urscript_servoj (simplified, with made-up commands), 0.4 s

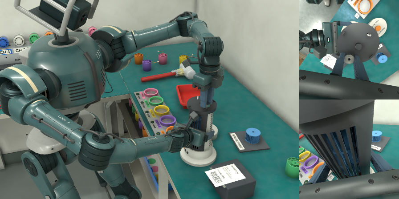R joints 78 3 -108 76 -10 12 -93, 439 235 125, 1 93 -35, 100 -1 1, 91. L joints 109 46 -98 98 -76 94 -141, 467 214 268, -1 1 -100, 22 98 0, 24. Torso joints 406. Base. Camera 851 -704 871, -48 71 -52, 83 55 -2
right: servoj([1.3552, 0.0534, -1.8865, 1.3270, -0.1731, 0.2070, -1.6230])
right: rq_move(45)
left: servoj([1.8964, 0.7972, -1.7080, 1.7144, -1.3300, 1.6439, -2.4531])
left: rq_move(200)
set_torso([0.406])
set_base([0.000, 0.000, 0.0000])

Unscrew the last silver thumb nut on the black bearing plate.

right: servoj([1.3572, 0.0515, -1.8892, 1.3253, -0.1735, 0.2070, -1.6222])
right: rq_move(50)
left: servoj([1.9440, 0.7892, -1.7709, 1.7119, -1.3073, 1.6123, -1.5593])
left: rq_move(205)
set_base([0.000, 0.000, 0.0001])
